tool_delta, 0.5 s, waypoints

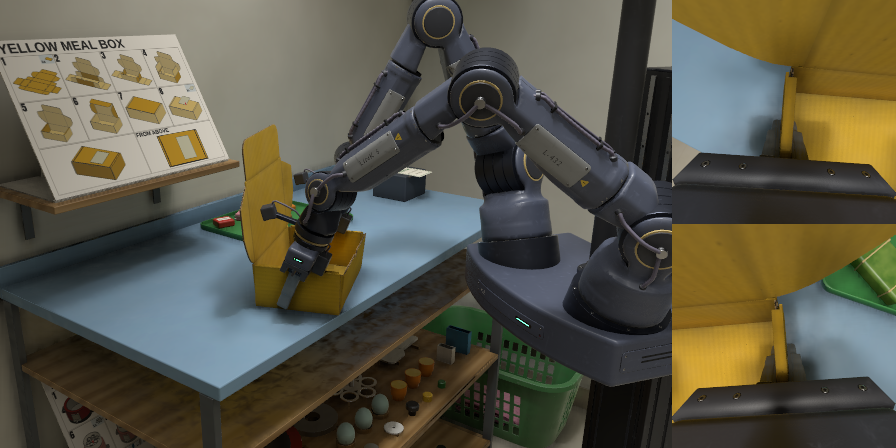R -47 503 1328, -37 93 7, 20 1 98, 9. L -88 503 1102, -37 93 8, 21 0 98, 9. Base. Camera 1346, 0 31 95, 100 -1 0

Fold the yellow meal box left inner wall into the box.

R499500504499500500531 L499500502500500500531 B500500500
